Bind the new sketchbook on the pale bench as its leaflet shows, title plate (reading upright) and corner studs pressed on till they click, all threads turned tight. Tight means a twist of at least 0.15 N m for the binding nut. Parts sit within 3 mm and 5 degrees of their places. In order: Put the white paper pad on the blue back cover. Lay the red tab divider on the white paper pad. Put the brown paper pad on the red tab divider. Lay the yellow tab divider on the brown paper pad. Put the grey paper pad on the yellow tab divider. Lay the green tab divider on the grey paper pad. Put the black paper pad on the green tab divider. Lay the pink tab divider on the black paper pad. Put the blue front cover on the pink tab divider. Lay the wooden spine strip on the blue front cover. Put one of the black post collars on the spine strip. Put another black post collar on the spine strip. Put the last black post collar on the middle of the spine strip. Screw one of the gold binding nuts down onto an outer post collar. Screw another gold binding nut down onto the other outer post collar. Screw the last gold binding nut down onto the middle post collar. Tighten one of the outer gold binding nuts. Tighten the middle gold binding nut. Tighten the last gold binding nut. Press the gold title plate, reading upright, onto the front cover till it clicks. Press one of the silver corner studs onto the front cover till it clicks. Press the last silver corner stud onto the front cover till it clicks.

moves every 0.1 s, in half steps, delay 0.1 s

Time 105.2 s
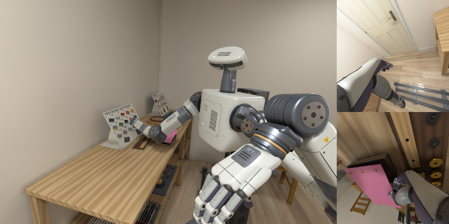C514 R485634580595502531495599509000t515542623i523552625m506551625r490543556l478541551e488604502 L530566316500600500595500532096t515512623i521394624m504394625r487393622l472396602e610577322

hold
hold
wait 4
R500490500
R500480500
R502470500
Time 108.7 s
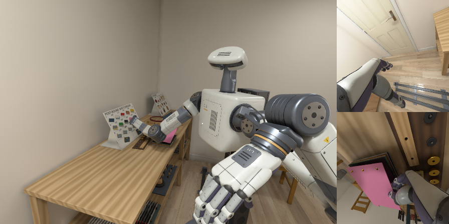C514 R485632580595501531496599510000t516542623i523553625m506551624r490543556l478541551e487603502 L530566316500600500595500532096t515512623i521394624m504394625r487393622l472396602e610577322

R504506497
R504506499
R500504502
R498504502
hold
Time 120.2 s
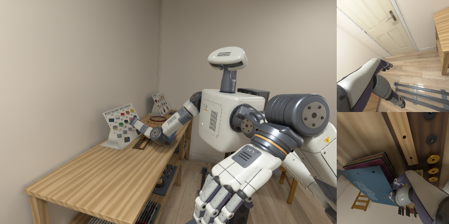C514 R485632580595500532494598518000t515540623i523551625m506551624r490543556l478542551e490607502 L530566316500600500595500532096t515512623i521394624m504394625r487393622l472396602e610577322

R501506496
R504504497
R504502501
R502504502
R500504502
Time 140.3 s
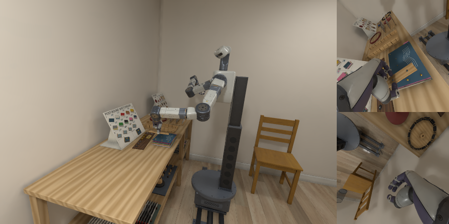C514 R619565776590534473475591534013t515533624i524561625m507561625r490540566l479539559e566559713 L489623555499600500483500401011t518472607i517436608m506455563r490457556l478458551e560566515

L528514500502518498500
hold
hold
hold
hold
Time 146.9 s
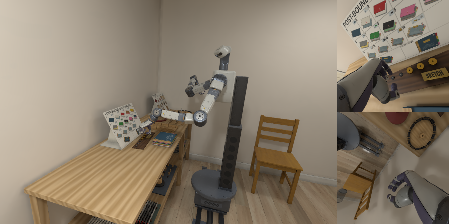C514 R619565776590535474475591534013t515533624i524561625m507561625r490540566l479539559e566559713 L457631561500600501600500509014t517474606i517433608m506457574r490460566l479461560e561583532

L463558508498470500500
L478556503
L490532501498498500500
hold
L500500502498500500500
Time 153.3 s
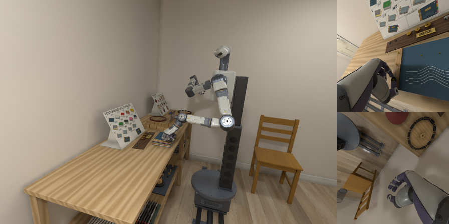C514 R619565776590534473475591534013t515533624i524561625m507561625r490540566l479539559e566559713 L507638550500600500596500529005t517468607i518441608m506455563r490457556l478458551e606586522

L500512500t501496498i501505498
Lt500499499i500502499
Lt500501500i500499500
Lt500504500i500497500
Lt499506502i499494500
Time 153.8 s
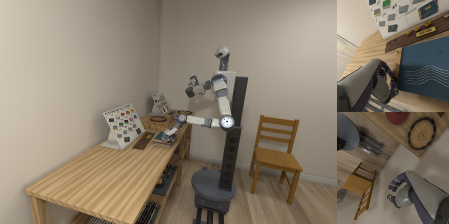C514 R619565776590534473475591534013t515533624i524561625m507561625r490540566l479539559e566559713 L507640550500600500596500529005t518468607i518440608m506455563r490457556l478458551e607586522

Lt500503500i499494500m500501504r500501502l500501501
Lm500502507r500502506l501502505
Lm500502507r500501504l500502504
L498496500m500500506r500503504l501502504
L494474501m500500505r500502504l501502503
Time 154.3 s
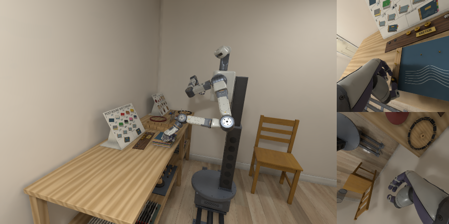C514 R619565776590534473475591534013t515533624i524561625m507561625r490540566l479539559e566559713 L507640550500600500596500529011t517472607i517434608m506457570r490458560l478460555e607586522

L480452501i500500499l501501503e473490484
L439450501
L399466503t500501500r500500502l500500501
L367482503l500500501
L353494505i500499500
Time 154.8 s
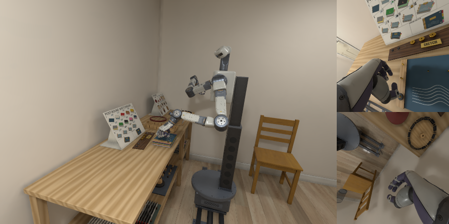C514 R619565776590535473475591534013t515533624i524561625m507561625r490540566l479539559e566559713 L494631550500600500596500529012t518472607i517434607m506457574r490461565l479462558e596586521

L349498504r500499501l500499501
L353502505t500501499i500499500
L363516504t500501500
L379534504
L414552505
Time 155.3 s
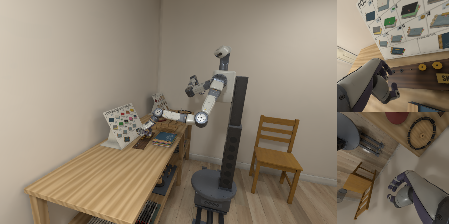C514 R619565776590534474475591534013t515533624i524561625m507561625r490540566l479539559e566559713 L458632551501600500596499529013t518473606i517433608m506457574r490460566l478461559e564586534

L448558504
L480544501
L496520501
hold
hold
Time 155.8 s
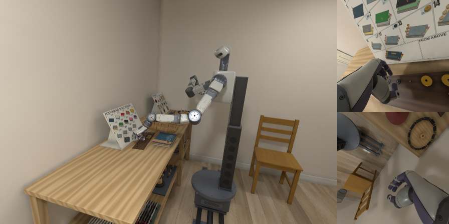C514 R619565776590534473475591534013t515533624i524561625m507561625r490540566l479539559e566559713 L448641552500600500596500529014t518473607i517433608m506457574r490460566l478461559e553584543

hold
hold
hold
L500520500
L500540500
L500542500
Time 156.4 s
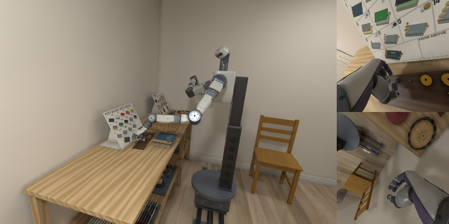C514 R619565776590535473475591534013t515533624i524561625m507561625r490540566l479539559e566559713 L449644552500600500596500529014t518473607i517433608m506457574r490460566l478461559e553584543

L498530500t500495500i501505500
hold
L500504500i500505500
Li500505501
Lt500499500
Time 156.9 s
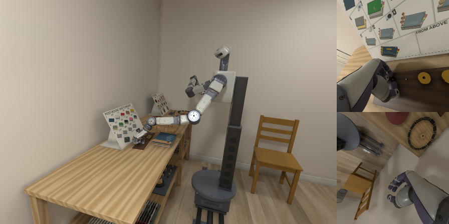C514 R619565776590534473475591534013t515533624i524561625m507561625r490540566l479539559e566559713 L448649552500600500596500529006t518469607i518438608m506457574r490460566l478461559e553585546

Lt500498500i501505500
Lt500497500i501506500
Lt500500499i500502499
Lt500497497i500504497m500500498r500500498l501500498
Lm500500497r500500497
Lt500495499i501505498m500500497l501500497
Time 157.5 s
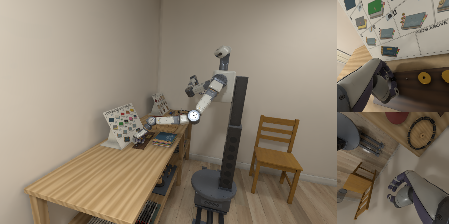C514 R619565776590535473475591534013t515533624i524561625m507561625r490540566l479539559e566559713 L448648552500600500596500529004t518468606i518441608m506457574r490460566l479461559e553585546

L500494500t500496499i501506498m500500497r500500497
L500486500t500495498i501507497m500500497r500500497l500500498
L500476500m500500497r500500497l500500498
L500466500
L502454502m500500497r500500497l501499498
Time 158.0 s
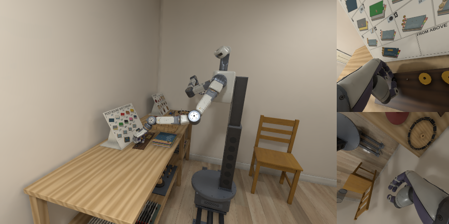C514 R619565776590534473475591534013t515533624i524561625m507561625r490540566l479539559e566559713 L448646552500600500596500529004t517468607i518441609m507457569r490460561l479461555e553585545

L506442501
L519430503t501495497m500500497r500499497l500499498e517494467
L537428505e530496459
L572450512e556508453
L601476515m500499498r499499499l500499499
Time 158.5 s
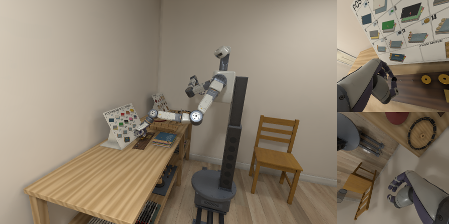C514 R619565776590534473475591534013t515533624i524561625m507561625r490540566l479539559e566559713 L452632552500600500596500529004t518468607i518441608m507457565r490459557l479459552e557584538

L620496519
L618500519
L597510516m500499499r500499499
L568516510
L535516507
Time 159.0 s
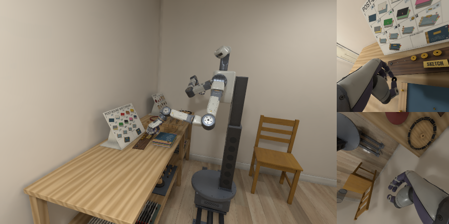C514 R619565776590535473475591534013t515533624i524561625m507561625r490540566l479539559e566559713 L478629556499600500596501529004t518468607i518441608m507455563r490458557l478459552e577588529

L512508502
hold
hold
hold
hold
hold
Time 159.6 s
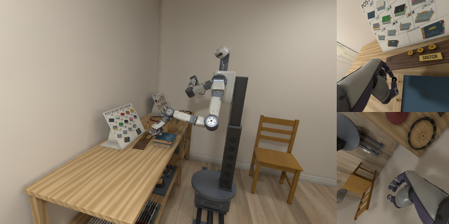C514 R619565776590534473475591534013t515533624i524561625m507561625r490540566l479539559e566559713 L482631557500600500596500529004t518468607i518441608m507455562r490458556l478458551e581589528

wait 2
L500514500
L500526500
L500532500
L500524500
L498516502
L498510502
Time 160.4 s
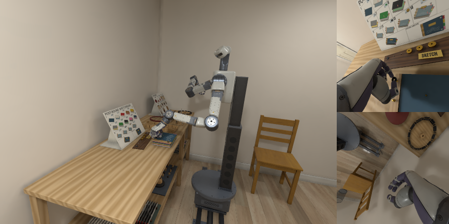C514 R619565776590534473475591534013t515533624i524561625m507561625r490540566l479539559e566559713 L482636557500600500596500529004t518468607i518441608m507455562r490458556l478458551e582590529

L500504500
L502502498
L502504500
L502504502
L500506502
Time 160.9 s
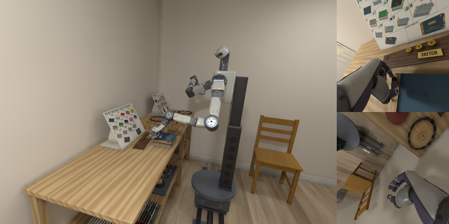C514 R619565776590534473475591534013t515533624i524561625m507561625r490540566l479539559e566559713 L482637557500600500596500529004t518468607i518441608m507455562r490458556l478458551e582590530

hold
L500504500
hold
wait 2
L500506500
L500512500t500496498i501505497
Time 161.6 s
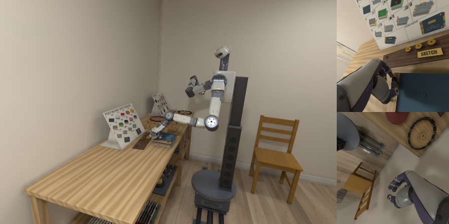C514 R619565776590534473475591534013t515533624i524561625m507561625r490540566l479539559e566559713 L482638557500600500596500529004t518467607i518441608m507455562r490458556l478458551e582590530

L500512502t500499499i500502499
Lt500501500i500499500
Lt500504500i499497500
Lt500506500i499494500
Lt500503500i499494500m500501505r500500503l500501502
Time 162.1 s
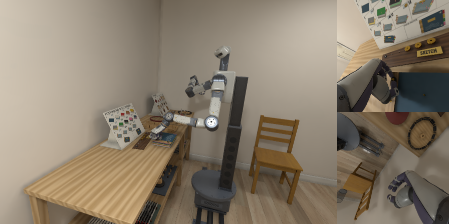C514 R619565776590534473475591534013t515533624i524561625m507561625r490540566l479539559e566559713 L482640557500600500596500529006t518469606i518440608m507455562r490458556l478458551e582591531

Lm500502507r500501504l501502506
Li500499499m500501508r500500505
L498494498m500500506r500501504l500501502
L495474497m500500505r500500503l500500502
L487452494t500501500
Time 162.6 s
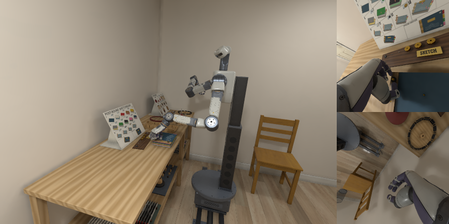C514 R619565776590534473475591534013t515533624i524561625m507561625r490540566l479539559e566559713 L482640557500600500596500529011t518472607i517434608m507456571r490458561l479461557e582591531

L452450479i500499500r500500502
L418464464r500500502l500500502
L385480448i500499500
L379496445t500501500i500499500r500501501
L383516448r500501501
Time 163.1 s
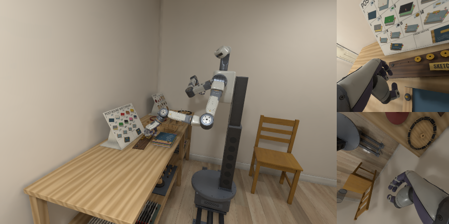C514 R619565776590535473475591534013t515533624i524561625m507561625r490540566l479539559e566559713 L468631551500600500596500529012t518473607i517433608m507457574r490459565l478461559e570587530

L400534454l501500500
L433550469
L463558483t499501500
L487544496
L498520498
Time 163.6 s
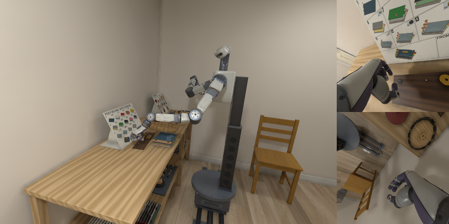C514 R619565776590534474475591534013t515533624i524561625m507561625r490540566l479539559e566559713 L447639541501600501596499529014t518473606i517433608m507457574r490460566l479461559e552581539

hold
hold
hold
hold
hold
L500520500
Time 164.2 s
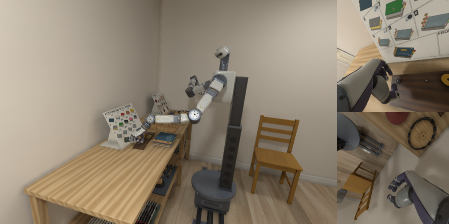C514 R619565776590534473475591534013t515533624i524561625m507561625r490540566l479539559e566559713 L447641541500600500596500529014t517474606i517433608m507457574r490460566l479461559e552581540

L500540500
L500542502
L500528500t500495500i500505500
L500514500
Li501505500
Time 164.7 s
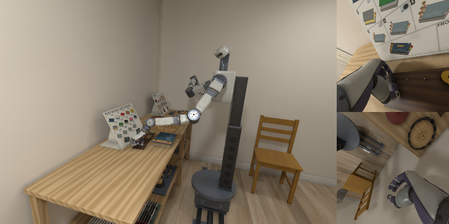C514 R619565776590534473475591534013t515533624i524561625m507561625r490540566l479539559e566559713 L447648541500600500596500529013t517473607i517434608m507457574r490460566l479461559e551582542

Li501505500
Lt501498500i501505500
Li500505500
Lt500497500i499500500
Lt500499499i500502499
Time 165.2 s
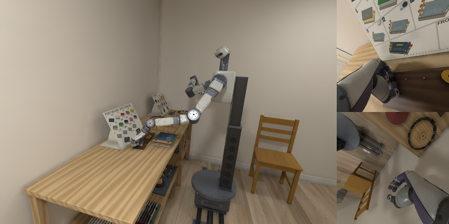C514 R619565776590534473475591534013t515533624i524561625m507561625r490540566l479539559e566559713 L446649541500600500596500529005t518469607i518441608m507457574r490460566l479461559e551582543

Lt500498498i501504498m500500498r500500498l500500498
Lm500500497r500500497
Lt500497499i501505498m500500497l500500497
L500494500t500496498i501506497m500500497r500500497
L500486500m500500497r500500497l501499498
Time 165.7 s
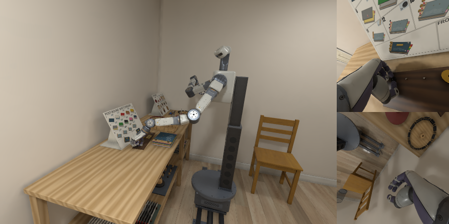C514 R619565776590534473475591534013t515533624i524561625m507561625r490540566l479539559e566559713 L447649541500600500596500529004t518468606i518440608m507457571r490460563l479461557e551582543

L500474500t500495498i501507497m500500497l501499498
L500466500m500500497r500500497l501499498
L502452500
L506442501t500495497m500500497r500499497l500500498e512492470
L523430505
